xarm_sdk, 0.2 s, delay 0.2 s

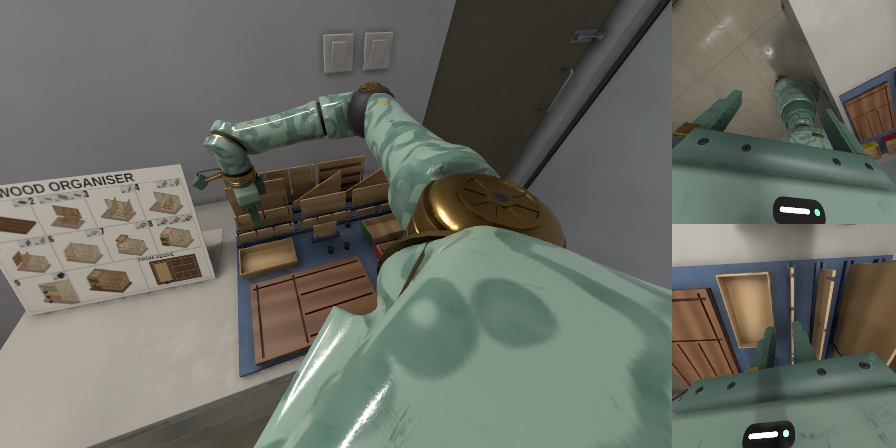R 505 -347 120, 0 0 -100, 84 -55 0, 24. L 402 219 361, 0 0 -100, 0 -100 0, 110. Base. Head -62 46. Camera 110 -71 542, 33 -61 -72, -88 -48 0
right.set_servo_cartesian([505.4, -346.9, 120.0, -180.0, -0.1, 56.9])
right.set_gripper_position(184)
left.set_servo_cartesian([402.2, 218.7, 361.0, 180.0, 0.1, 0.0])
left.set_gripper_position(850)
base.move(0.0, 0.0, 0.0)
head.move(-61.6, 45.8)

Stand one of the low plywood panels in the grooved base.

right.set_servo_cartesian([511.9, -360.4, 79.0, -179.8, -0.5, 46.4])
left.set_servo_cartesian([402.2, 218.9, 360.9, 180.0, 0.2, 0.0])
base.move(0.1, 0.1, 0.0)
